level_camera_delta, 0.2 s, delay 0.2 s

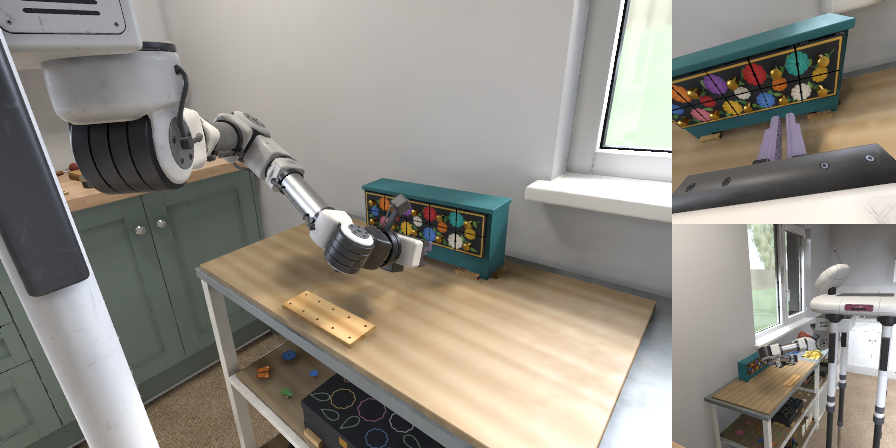R 150 333 697, 67 34 66, 70 1 -71, 8. Base. Camera 427, -3 36 93, 100 8 0

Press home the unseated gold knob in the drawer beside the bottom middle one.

R453481475500499500553 B500500500
